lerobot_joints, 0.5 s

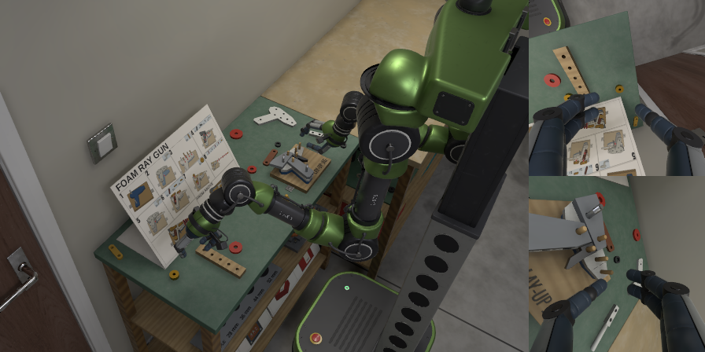R joints -16 -25 130 3 -92 26, 421 -149 102, 78 -2 -63, 61 -21 76, 26, tips 0 -22 146, 12 21 146, -12 21 146. L joints 29 -6 130 -25 -78 -140, 423 458 178, 23 11 -97, 32 93 18, 49, tips 0 34 145, 12 -32 146, -12 -32 147. Torso joints 708. Base. Camera -116 1025 1281, 35 -59 -73, -84 -54 3
{"right_j1.pos": -16.3, "right_j2.pos": -24.8, "right_j3.pos": 129.7, "right_j4.pos": 3.3, "right_j5.pos": -91.5, "right_j6.pos": 26.3, "right_grip.pos": 21, "right_thumb_x.pos": 0.0, "right_thumb_y.pos": -22.2, "right_thumb_z.pos": 145.5, "right_index_x.pos": 11.5, "right_index_y.pos": 21.5, "right_index_z.pos": 146.4, "right_middle_x.pos": -11.5, "right_middle_y.pos": 21.1, "right_middle_z.pos": 146.3, "left_j1.pos": 28.8, "left_j2.pos": -5.9, "left_j3.pos": 129.5, "left_j4.pos": -24.7, "left_j5.pos": -78.0, "left_j6.pos": -140.0, "left_grip.pos": 39, "left_thumb_x.pos": 0.0, "left_thumb_y.pos": 33.6, "left_thumb_z.pos": 144.9, "left_index_x.pos": 11.5, "left_index_y.pos": -32.4, "left_index_z.pos": 146.4, "left_middle_x.pos": -11.5, "left_middle_y.pos": -32.3, "left_middle_z.pos": 146.5, "t1.pos": 708.4, "forward.pos": 0.0, "left.pos": 0.0, "turn_left.pos": 0.0}

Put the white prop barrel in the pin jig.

{"right_j1.pos": -2.7, "right_j2.pos": -22.7, "right_j3.pos": 125.7, "right_j4.pos": -16.0, "right_j5.pos": -92.3, "right_j6.pos": -38.6, "right_grip.pos": 23, "right_thumb_x.pos": 0.0, "right_thumb_y.pos": -23.4, "right_thumb_z.pos": 146.1, "right_index_x.pos": 11.5, "right_index_y.pos": 22.8, "right_index_z.pos": 146.8, "right_middle_x.pos": -11.5, "right_middle_y.pos": 22.8, "right_middle_z.pos": 146.8, "left_j1.pos": 28.8, "left_j2.pos": -5.9, "left_j3.pos": 129.5, "left_j4.pos": -24.7, "left_j5.pos": -78.0, "left_j6.pos": -140.0, "left_grip.pos": 39, "left_thumb_x.pos": 0.0, "left_thumb_y.pos": 33.8, "left_thumb_z.pos": 144.9, "left_index_x.pos": 11.5, "left_index_y.pos": -33.1, "left_index_z.pos": 146.4, "left_middle_x.pos": -11.5, "left_middle_y.pos": -32.5, "left_middle_z.pos": 146.5, "t1.pos": 708.4, "forward.pos": 0.0, "left.pos": -0.1, "turn_left.pos": 0.0}
